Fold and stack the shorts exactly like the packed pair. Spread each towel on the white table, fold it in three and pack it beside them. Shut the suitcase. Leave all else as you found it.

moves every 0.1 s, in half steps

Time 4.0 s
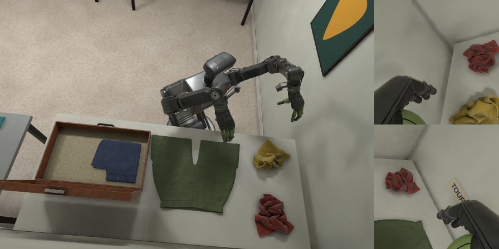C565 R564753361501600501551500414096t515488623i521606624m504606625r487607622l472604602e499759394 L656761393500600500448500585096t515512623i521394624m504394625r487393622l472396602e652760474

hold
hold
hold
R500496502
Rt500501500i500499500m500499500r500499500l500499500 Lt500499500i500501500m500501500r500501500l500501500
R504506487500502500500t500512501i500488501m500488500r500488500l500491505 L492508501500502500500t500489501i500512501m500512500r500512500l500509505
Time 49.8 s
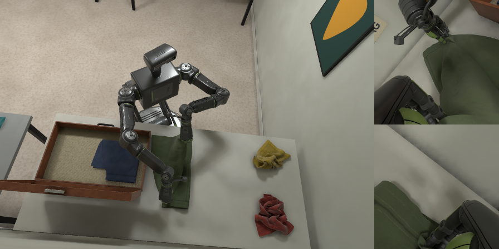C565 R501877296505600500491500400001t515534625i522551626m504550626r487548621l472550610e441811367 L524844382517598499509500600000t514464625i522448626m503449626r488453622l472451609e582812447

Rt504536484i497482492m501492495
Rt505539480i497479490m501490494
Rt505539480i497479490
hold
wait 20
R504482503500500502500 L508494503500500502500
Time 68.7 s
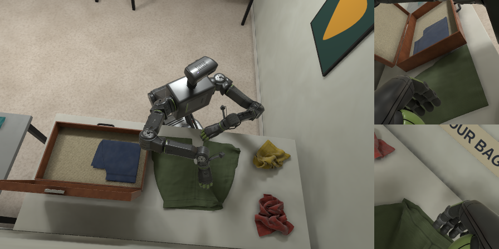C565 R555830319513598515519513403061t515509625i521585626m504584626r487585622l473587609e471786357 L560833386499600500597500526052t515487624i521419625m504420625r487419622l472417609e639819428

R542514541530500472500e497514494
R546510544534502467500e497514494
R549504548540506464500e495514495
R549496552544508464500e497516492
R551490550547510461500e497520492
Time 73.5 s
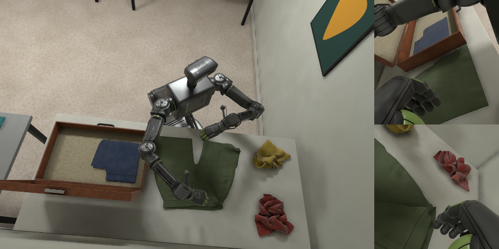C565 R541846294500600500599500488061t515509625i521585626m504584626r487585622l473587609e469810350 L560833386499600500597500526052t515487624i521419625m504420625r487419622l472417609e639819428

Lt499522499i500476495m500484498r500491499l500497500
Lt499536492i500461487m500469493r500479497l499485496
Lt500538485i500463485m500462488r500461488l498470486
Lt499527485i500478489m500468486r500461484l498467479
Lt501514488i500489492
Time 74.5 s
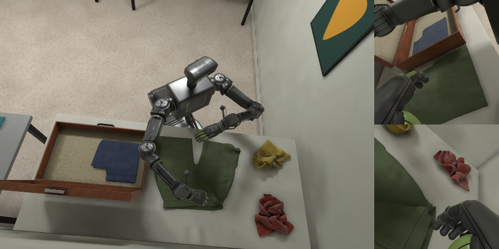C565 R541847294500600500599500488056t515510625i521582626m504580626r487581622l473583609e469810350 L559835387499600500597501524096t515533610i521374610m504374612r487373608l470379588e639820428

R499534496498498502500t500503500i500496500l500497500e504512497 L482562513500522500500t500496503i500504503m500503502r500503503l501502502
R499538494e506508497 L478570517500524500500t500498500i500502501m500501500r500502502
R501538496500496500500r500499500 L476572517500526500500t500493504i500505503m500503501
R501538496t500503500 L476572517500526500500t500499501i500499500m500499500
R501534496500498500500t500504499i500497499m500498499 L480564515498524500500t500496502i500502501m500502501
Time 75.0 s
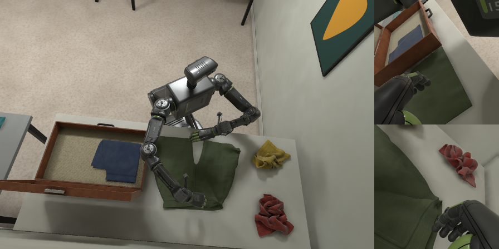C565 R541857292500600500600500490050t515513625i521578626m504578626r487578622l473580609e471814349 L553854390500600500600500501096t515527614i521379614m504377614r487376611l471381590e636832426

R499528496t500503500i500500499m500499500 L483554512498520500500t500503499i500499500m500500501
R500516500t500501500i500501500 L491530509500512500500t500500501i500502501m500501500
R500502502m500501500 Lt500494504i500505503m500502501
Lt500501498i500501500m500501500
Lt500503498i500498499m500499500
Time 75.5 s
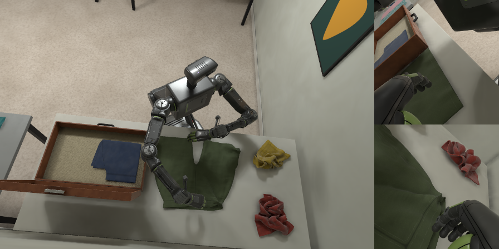C565 R541862291500600500600500491047t515516625i521578625m504578625r487578622l473580609e471816349 L551862392500600500600500491096t515524616i521382615m504379615r487376611l471381590e634837425

R500500502 L500502502i500496498
R502516502 L502520502
R504534499 L503540504
R504548499 L503554506
R506550499 L503560506
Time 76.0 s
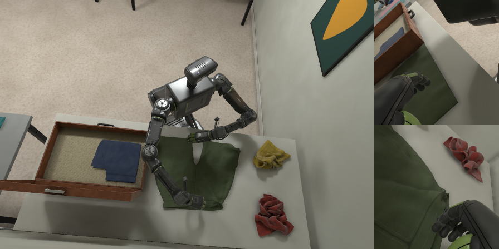C565 R542869290499600500600501490047t515516625i521578625m504578625r487578622l473580609e472819348 L551870392500600500600500491096t515529613i521378613m504377615r487376611l471381590e635841427

R506548499 L501556506
R504540501 L501546504
R502522502 L501526504
L501508504
hold
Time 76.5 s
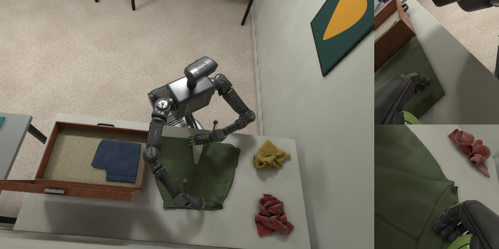C565 R543878290499600500600501490047t515516625i521578625m504578625r487578622l473580609e473824348 L551880393500600500600500491096t515529613i521378613m504377615r487376611l471381590e635847430

hold
L502498502
R500500502 L502500502
R501502504 L500502502
R501504504 L500504502
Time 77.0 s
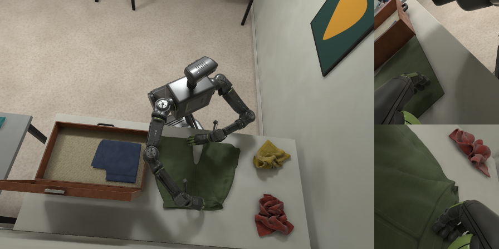C565 R543878290499600500600501490047t515516625i521578625m504578625r487578622l473580609e473824348 L552881393500600500600500491096t515529613i521378613m504377615r487376611l471381590e635848430

R500502502 L500504502
R500502502 L500504502
R501504504 L500504502
R500504502 L500504502
R500504502 L500504502
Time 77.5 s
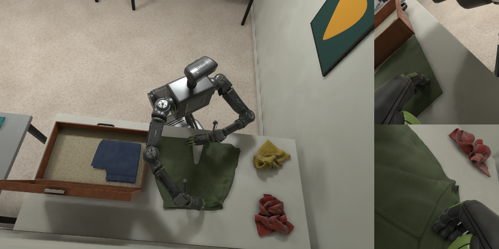C565 R543879290500600500600500490047t515516625i521578625m504578625r487578622l473580609e474825348 L551882393500600500600500491096t515529613i521378613m504377615r487376611l471381590e635848430

hold
Rt499500499m501500501 L502504502
L502504502
L500504502
Rm500501501
R499506504t500501500
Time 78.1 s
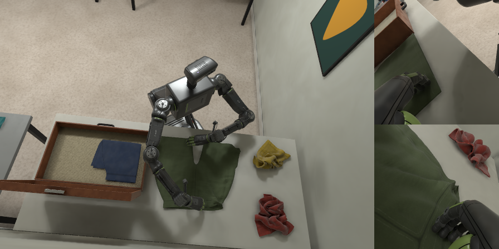C565 R543879290500600500600500490047t515515624i521578625m504577625r487578622l473580609e474825348 L551883393500600500600500491096t515529613i521378613m504377614r487376611l471381590e635849430

hold
R499504504500498502500
Rm500502500
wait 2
Rt500505500i500495500m500496500r500495500l500496500 Lt500495503i500505504m500505504r500506504l500503503
hold
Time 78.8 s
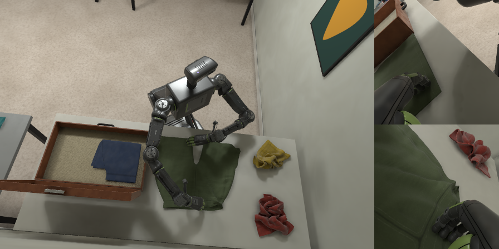C565 R543879290500600500600500491043t515518624i521576625m504576625r487576622l473578609e473825348 L551883393500600500600500491096t515529614i521380615m504378616r487380613l471383592e635849430

R500506502i500495500m500496500r500495500l500496500 Li500506504m500505504r500506504
Rt500504500i500495500m500496500r500495500l500496500 Li500507504m500507504r500505503l501503503
Ri500495500m500496500r500495500l500496500 L502506502t500496502i500507504m500507504r500505503l501504503
Rt500504500i500495500m500496500r500495500l500496500 L502506502t500496502i500507504m500508504r500505503l500504504
Rt500504500i500495500m500496500r500495500l500496500 Lt500495503i500507504m500508504r500504503l500505504
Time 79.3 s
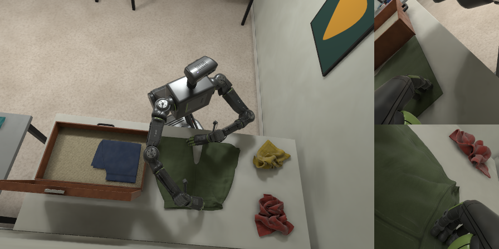C565 R543879290500600500600500491034t515521624i521570625m504570625r487568622l473572609e474825348 L551882393498600500600502491096t515525616i521385619m504381619r488387618l472388597e635849430

Rt500504500i500495500m500496500r500495500l500495500 L504506501t500495503i500508504m500508504r500504503l500505504
Rt500505500i500495500m500496500r500494500l500495500 L504506501t500494503i500509505m500508504r500505503
R498504502t500505500i500494500m500496501r500494500l500495500 L504506501t500494503i500509504m500508504r500507502l500507504
Rt500505500i500494500m500496501r500494500l500495500 L504506503t500494503i500509504m500508504r500507501l500506504
R498506502t500506500i500494500m500495500r500494500l500494500 L504506503m500509503
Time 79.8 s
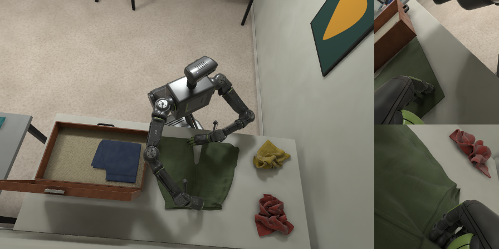C565 R543879290500600500600500491023t515526625i521563626m504563626r487559622l472564610e474825348 L551882393498600500600502491096t514521619i521391623m504386623r488396621l472397603e635849430

Rt500506500i500493500m500495500r500494500l500494500 Lt501493504i500508503m500509503r500505500l500501501
Rt500506500i500493500m500495500r500494500l500494500 L503506504m500509502r500505500l500502501
R496506503t500507499i500493499m500495500r500494500l500494500 L502506502t501492504r500505500l500503502
Rt500507499i500492499m500495500r500494500l500494500 L504506501t501490503i501505501r500505500
R498504502t500507499i500493499m500495500r500495499l500494500 Lt500490503r500505500l500503501
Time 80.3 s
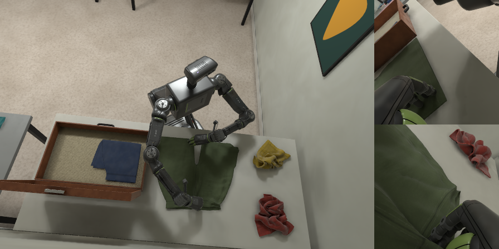C565 R543879290500600500600500491007t515533625i521554626m504555625r487549622l472554610e474825348 L551881392499600500600501491096t515515622i521396625m504392624r488404621l472402605e635848430

R498504502i500494499m500495500l501494500 L503506504t500490503r500505500l500504502
Rt500506500i500494499m500495500 L503504504t500490503i500508501m500499500r500505500l500505502
Rt500502500m500495500 Lr500505500l500505502
Ri500499499m500494499 Li500507501r500505500
Rt501518495i499491497m500495498 L501504504i500507500r500505500l500508501
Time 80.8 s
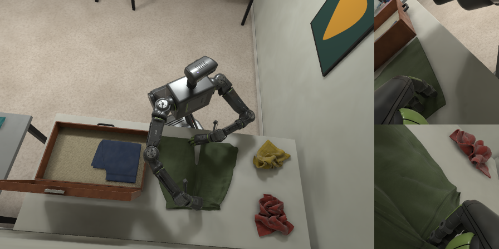C565 R543879290500600500600500491004t515532626i521551626m504550626r487547621l473549610e474825348 L552881393499600500600501491096t514509623i521401625m504392624r488412621l472410609e635848430

Rt503531488i498484494m501493496 Lr500505500l500506501
Rt505540481i497479490m501490494 L500504502i500507501r500505500l500505500
Rt505540481i497479490 Lt501500500i500508501r500505500l500504500
Lr500505500l500504500
L503502504i500506500r500505500l500504500
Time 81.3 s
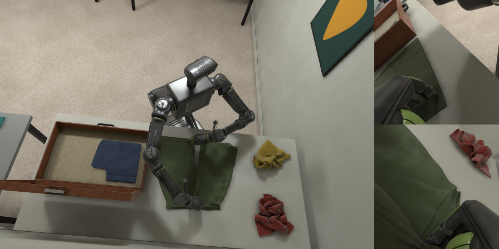C565 R543879290500600500600500491001t515535625i522550626m503551626r487547621l473549610e474825348 L551881393500600500600500491094t514509624i521408625m504391624r488420621l472419609e635848430

Rm502489494 Li500506500r500505500l500504500
L502504502i500506500r500505500l500504500
Li501506500r500505500l500504500
Li500507500r500505500l500504500
Lr500505500l500504500
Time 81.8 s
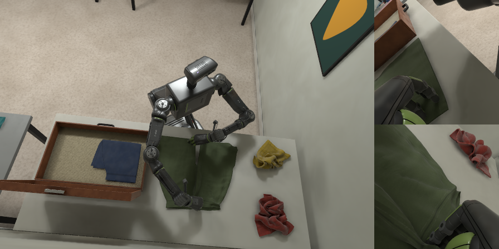C565 R543879290500600500600500491000t515535625i522550626m502550626r487547621l473549610e474825348 L551881393499600500600501491092t514509624i521413625m504391624r488427621l472426609e635848430

Li500507500r500505500l500504500
Lr500505500l500505500
Li500507501r500505500l500505500
Lr500505500l500505500
Lr500505500l500506500
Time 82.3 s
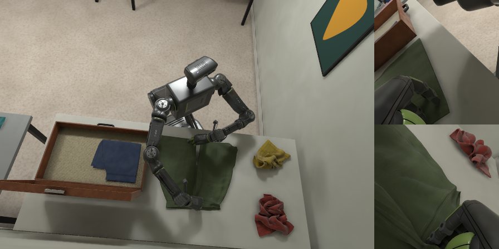C565 R543879290500600500600500491000t515535625i522550626m502550625r487547621l473549610e474825348 L551880393499600500600501491090t515509624i521417626m504391624r488435621l472433609e635848430

Lr500505500l500506500
Lr500505500l500506500
L503504504r500505500l500506500
R500506502 Lt500492502i500502500m500502500r499491502l499492502
Lt501477503i500509499m500506501r500468500l501468499
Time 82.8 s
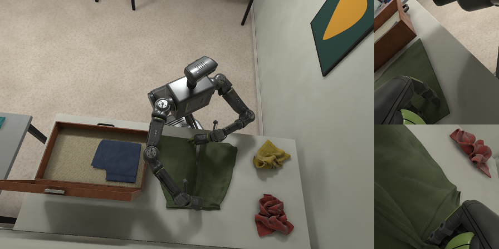C565 R543879290500600500600500491000t515535625i522550626m502550625r487547621l473549610e474825348 L551880393499600500600501491086t514506625i520417626m504392624r487435623l471434611e635848430

Lt502464502i500516498m500510502l501469498
R498504502i497479490 L502504502t502462499i500518497m500510501r500482498
L500504502t503468495i500515497m500510501r500499499l501499499
Lt503478494i500510498m500509501r500505500l500505501
Lt503476489i500521496m500522498r500517500l500516500
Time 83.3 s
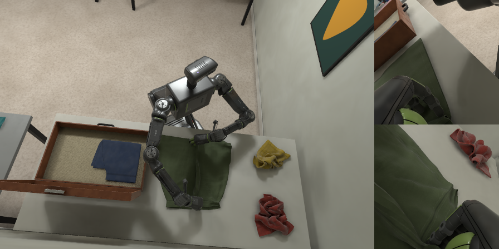C565 R543879290500600500600500491000t515535625i521550626m502550626r487547621l473549610e474825348 L551880393500600500600500491024t517462622i520441622m504406626r488415622l473416611e635848429

L503502504t502484492r500519500l499517499
Lt501488494i499515496m500517498r500517500l500514498
Lt502486494i498516495m500511499r500512500l500510499
L500502502t502484493i499517494m500508499r500509500l500507500
Lt503482491i500519493m500507499r500507500l500506500
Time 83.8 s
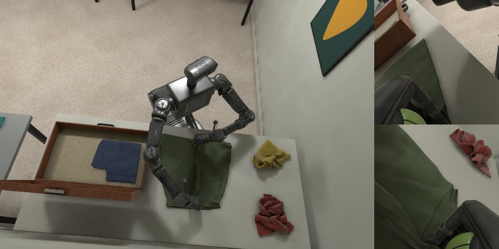C565 R543879290500600500600500491000t515535625i521550626m502550625r487547621l473549610e474825348 L551880393500600500600500491007t514461621i517449624m504430623r487438622l472436609e635848430

Lt504479490i502520492m500506499r500506500l500506500
Lt504478490i501520492
R500506502 L502504502t503477489i498520491m500505499r500504500l500504500
Lt504477490i497521491r500503500l500503500
Lt505476489i497521490m500505499r500503500l500503500
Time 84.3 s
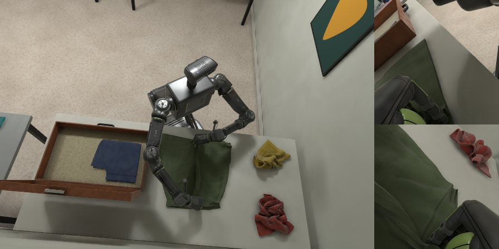C565 R543879290500600500600500491000t515535625i521550626m502550625r487547621l473549610e474825348 L551880393500600500600500491001t512459621i521451625m504434623r487445622l472443609e635848430

Lt506476489m500505499r500503499l500503500
Lt507476489m500505500r500503499l500503500
Lm500505499r500503500
Lt508478490m500505499r500503500l500502500
Lm500505499l500502500
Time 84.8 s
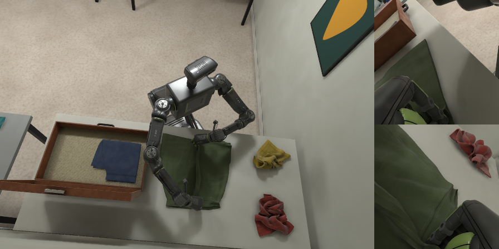C565 R543879290500600500600500491000t515535625i521550626m502550625r487547621l473549610e474825348 L551880393499600500600500491000t509454619i521453625m504437623r487448622l472447609e635848430

Lm500505499
Lt509479490m500505499r500502500
R498500502 L502498502l500501500
R498488502 L503488504m500505499r501503499
R500476502 L501476504t510479489
R500466502 L501468504m500505498
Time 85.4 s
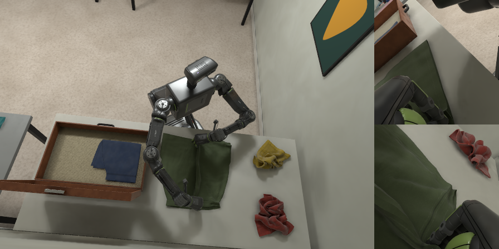C565 R543877290499600500600501491000t515535625i521551626m502550626r487547621l473549610e474824348 L552878392500600500600500491000t508452619i521454624m504437624r488450622l472449609e635847429

R499462504 L499462506l501501500
R499460504 L499462506r500501500
R500458502 L501460504
R502460502 L501462504
R502464502 L501466504
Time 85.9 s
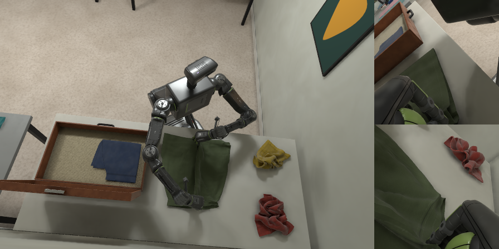C565 R542867290500600500600500491000t515536625i521551626m502550626r487547621l473549610e473820348 L552868393500600500600500491000t508452619i521454624m504438624r488451622l473450609e635842427

R501468504 L501470504
R501478504t505538481 L501478504
R500488502
hold
hold
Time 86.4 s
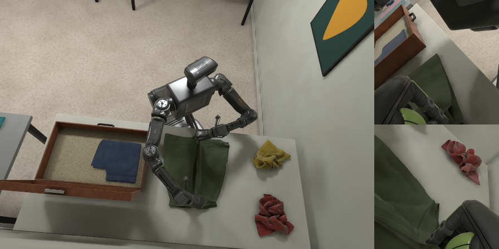C565 R542863290499600500600501491000t515536625i521551626m502550626r487547621l473549610e474818348 L552864393500600500600500491000t508452619i521454624m504438624r488451622l473450609e635839426

hold
hold
hold
hold
hold
hold
hold
R501496504
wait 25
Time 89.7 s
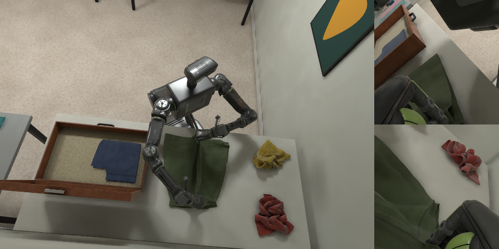C565 R542863290499600500600501491000t515537625i521551626m501550626r487547621l473549610e473818348 L552864393500600500600500491000t508452619i521454624m504438624r488451622l473450609e635839426

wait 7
R500502502 L504506501
R500508502 L510518501
R500512502 L512526500
R501512504e500504500 L508528499
R501514504e500504500 L506532499
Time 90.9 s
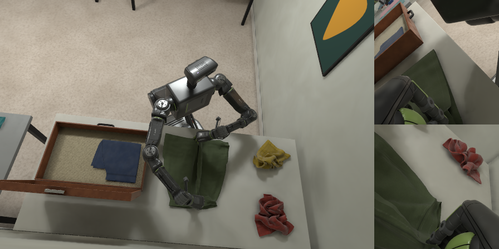C565 R542866290499600500600501491000t515537625i521551626m502550626r487547621l473549610e473819348 L553869393500600500600500491000t508452619i521454624m504438624r488451622l473450609e636842428

R500516502500500498500e498506502 L504532501
R500518502 L502530502
R500514502 L500530502
R503510504 L496526503
R501510504 L495522505
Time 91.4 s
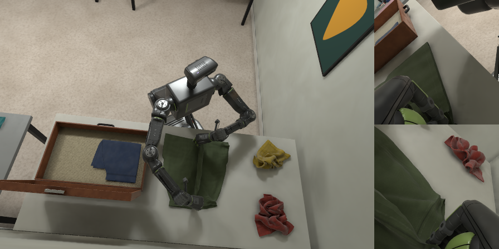C565 R543870290500600500600500491000t515537625i521551626m501550626r487547621l473549610e473821348 L554878392500600500600500491000t508452619i521454624m504438623r488451622l473450609e636847430

L496512503
R500500502
hold
hold
hold
L499500504
